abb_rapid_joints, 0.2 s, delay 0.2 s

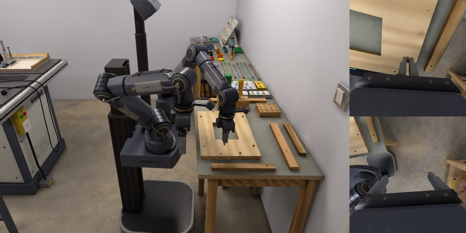R joints -30 -28 -40 91 -39 104 -20, 206 -485 272, 0 0 -100, 0 -100 0, 110. L joints -52 57 3 70 -16 71 73, 378 -201 88, 0 1 -100, 21 -98 -1, 6. Torso joints 454. Base. Camera 260 -1264 810, -9 86 -49, 100 10 -2
T_ROB_R: MoveAbsJ [-29.7,-28.2,-40.5,90.7,-39.3,104.4,-20.2], vmax, fine, tool0;
T_ROB_R: g_MoveTo 110.0;
T_ROB_L: MoveAbsJ [-51.8,56.6,3.1,70.2,-15.6,70.6,73.2], vmax, fine, tool0;
T_ROB_L: g_MoveTo 6.3;
Set_torso [454.3];
Set_base [0.0,0.0,0.0];

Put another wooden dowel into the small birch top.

T_ROB_R: MoveAbsJ [-29.6,-28.2,-40.4,90.7,-39.2,104.4,-20.2], vmax, fine, tool0;
T_ROB_L: MoveAbsJ [-54.2,59.7,3.6,68.2,-15.1,69.6,75.3], vmax, fine, tool0;
T_ROB_L: g_MoveTo 0.3;
